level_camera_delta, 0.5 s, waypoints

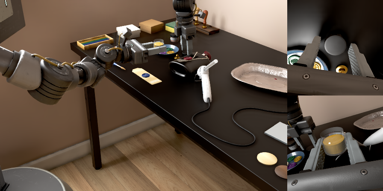R 51 492 1213, 92 0 40, 40 1 -92, 36. L 173 593 1420, 10 99 3, 28 0 -96, 52. Camera 614, -1 50 87, 100 2 0

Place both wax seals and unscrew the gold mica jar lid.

R500500500500500500490 L494388490500502499500
